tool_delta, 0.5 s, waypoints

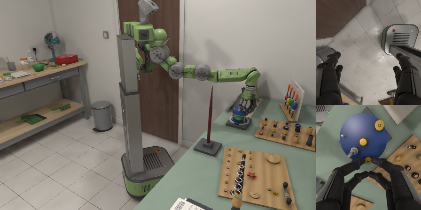R 579 693 1403, 0 100 0, 98 0 21, 13, tips 18 -14 146, 18 14 146, -18 6 143, -18 -7 143. L -237 696 2213, 0 100 0, 29 0 -96, 126, tips 18 74 147, 18 -74 147, -18 -74 147, -18 74 147. Base. Camera 820, -1 41 91, 100 3 0

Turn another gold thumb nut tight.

R500494500500500534505t500497500i500503500m500503500r500497500 L500500500500500500500 B500500500
